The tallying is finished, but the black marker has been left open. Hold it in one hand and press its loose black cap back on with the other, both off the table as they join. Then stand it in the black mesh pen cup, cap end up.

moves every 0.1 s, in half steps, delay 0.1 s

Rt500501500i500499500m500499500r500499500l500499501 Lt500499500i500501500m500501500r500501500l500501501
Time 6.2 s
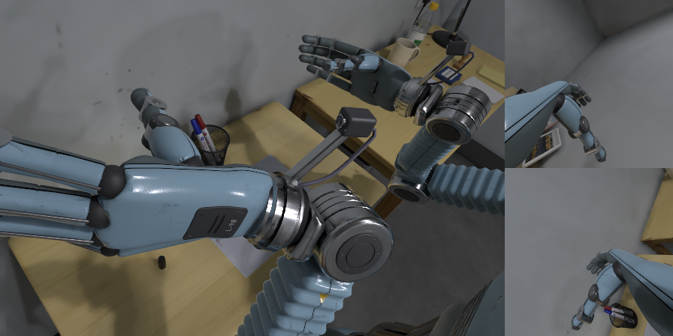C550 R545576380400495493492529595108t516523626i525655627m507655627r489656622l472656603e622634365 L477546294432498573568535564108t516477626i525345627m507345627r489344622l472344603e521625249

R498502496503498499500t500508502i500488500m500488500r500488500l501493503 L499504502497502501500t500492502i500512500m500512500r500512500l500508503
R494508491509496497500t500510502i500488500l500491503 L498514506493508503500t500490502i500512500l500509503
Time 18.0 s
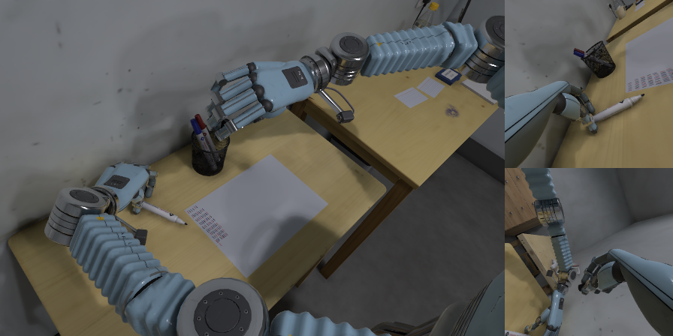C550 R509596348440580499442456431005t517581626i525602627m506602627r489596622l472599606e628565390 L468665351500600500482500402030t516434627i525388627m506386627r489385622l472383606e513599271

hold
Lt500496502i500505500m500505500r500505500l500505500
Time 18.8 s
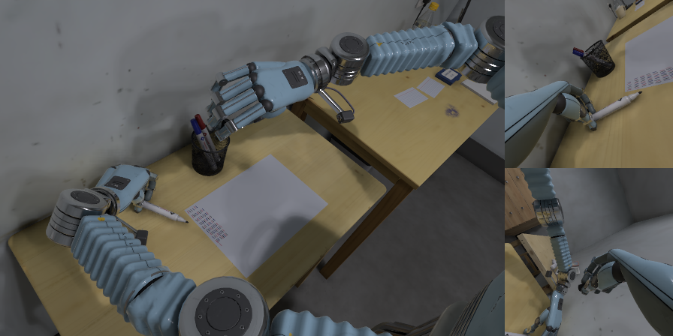C550 R509596348440580499442456431005t517581626i525602627m506602627r489596622l472599606e628565390 L469665351500600500482500402015t517427626i525395627m506395627r489394623l472392606e513600271

Lt499504502m500499500r500505500l500505500
Lt500503501i500499500m500501500r500505500l500504500
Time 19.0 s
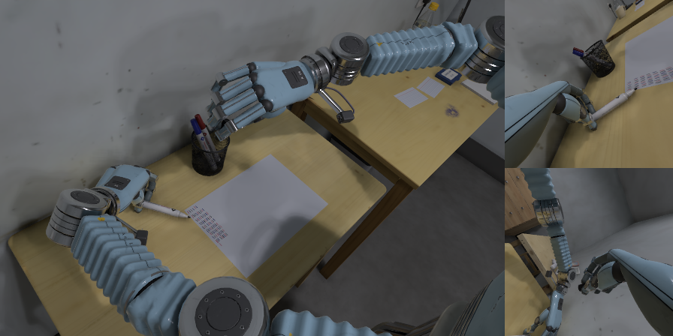C550 R509596348440580499442456431005t517581626i525602627m506602627r489596622l472599606e628565390 L468665351500600500482500402014t516427628i525397628m507395627r489397623l472395606e513600271

Lt500495498i499502498m500504499
Lt501487496i499507497m500506498
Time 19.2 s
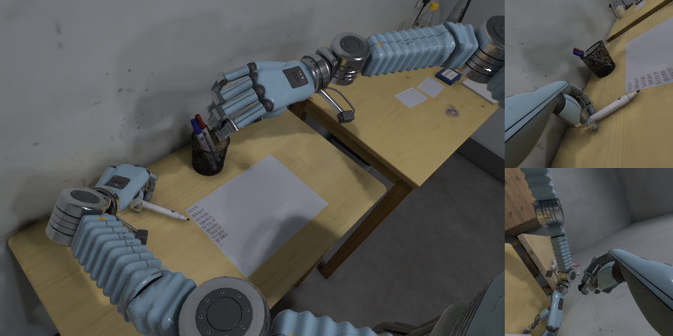C550 R509596348440580499442456431005t517581626i525602627m506602627r489596622l472599606e628565390 L468664351500600500482500402015t516428628i525397628m507396627r489400623l472398606e513599271

Lt501482494i499512497m500507498r500501500l500501500
hold
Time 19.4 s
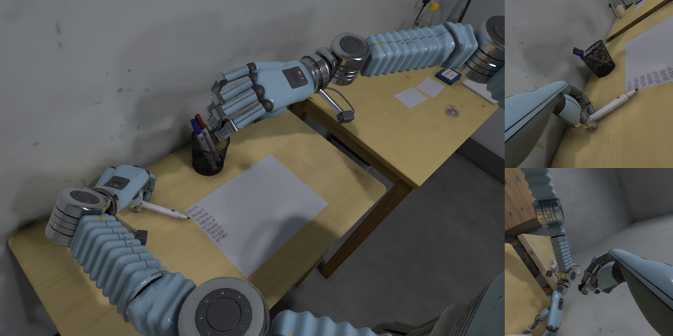C550 R509596348440580499442456431005t517581626i525602627m506602627r489596622l472599606e628565390 L468665351500600500482500402011t516425627i525399626m507397627r489401623l472398606e513599271

Lt501485494r500501500
Lt502483492i498514497m499511498r500504500l500504500
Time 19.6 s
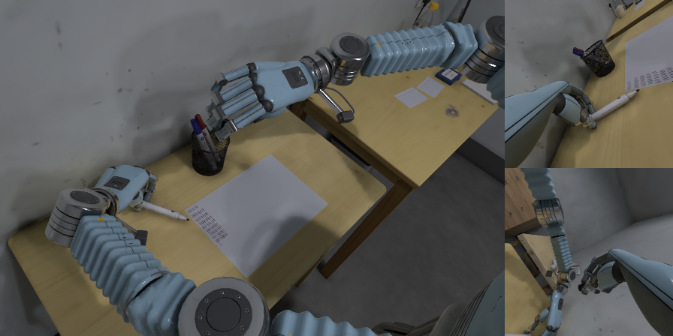C550 R509596348440580499442456431005t517581626i525602627m506602627r489596622l472599606e628565390 L468665351500600500482500402010t516425627i525399627m507397627r489402623l472399606e513600271

hold
hold
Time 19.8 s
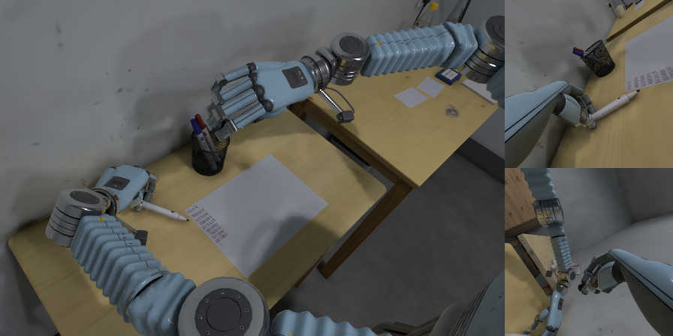C550 R509596348440580499442456431005t517581626i525602627m506602627r489596622l472599606e628565390 L468665351500600500482500402010t516425626i526399627m507397628r489404622l472401606e513600271

hold
hold
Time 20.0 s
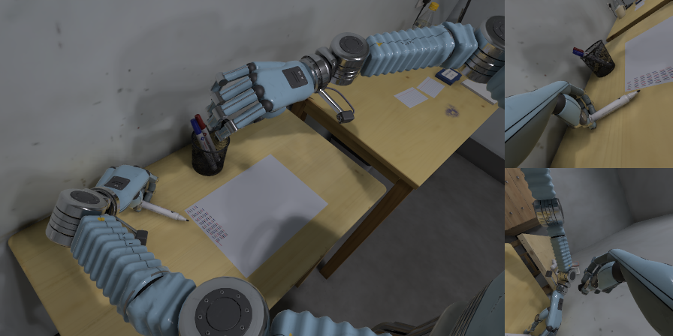C550 R509596348440580499442456431005t517581626i525602627m506602627r489596622l472599606e628565390 L468665351500600500482500402010t516425626i526400627m507398628r489406622l472403606e513600271

R502500501
hold
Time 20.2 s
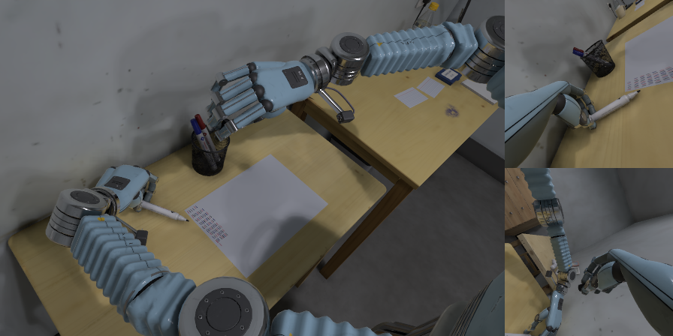C550 R509596348440580499442456431005t517581626i525602627m506602627r489596622l472599606e628565390 L468665351500600500482500402010t516425626i526400627m507398628r489406622l472403606e513600271

hold
R500500500
hold
L502498501
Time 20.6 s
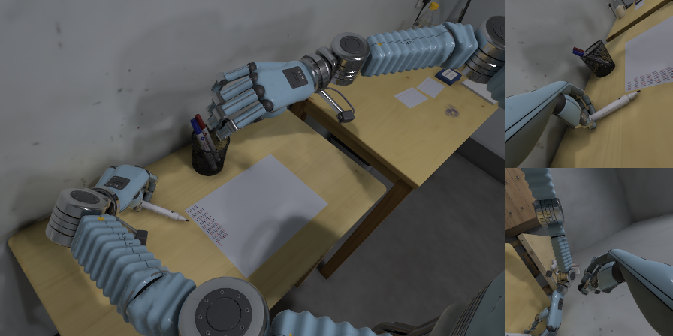C550 R509596348440580499442456431005t517581626i525602627m506602627r489596622l472599606e628565390 L468665351500600500482500402010t516425626i526400627m507398628r489406622l472403606e513600271

L501482498502496497500
L501464498504492491500
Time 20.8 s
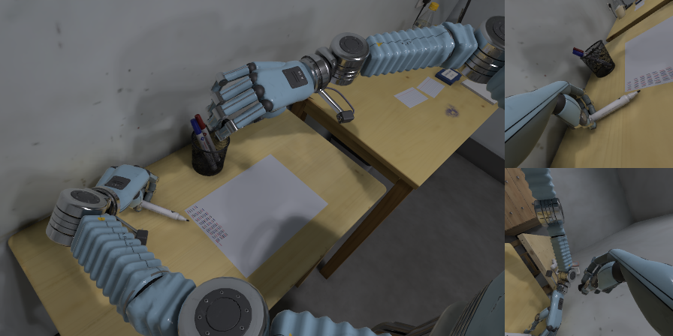C550 R509597348440580499442456431005t517581626i525602627m506602627r489596622l472599606e628565390 L469664351500600500482500402009t516425626i526400627m507398628r489406622l472403606e513599271

L503450495507488486500
L509446494511482481500
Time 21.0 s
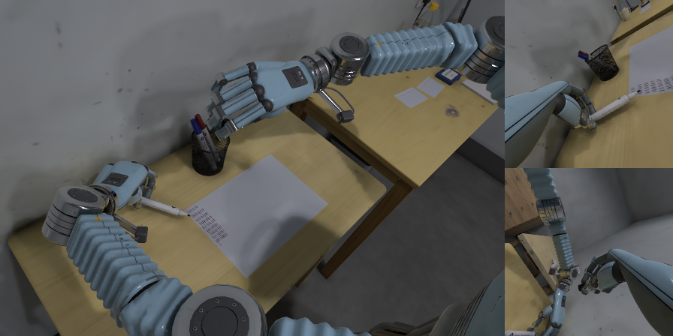C550 R509596348440580499442456431005t517581626i525602627m506602627r489596622l472599606e628565390 L469660351505600502486503401009t516425626i526400627m507398628r489406622l472403606e512598268

L511456491513480477500t503483493i497513496
L515468489513478477500
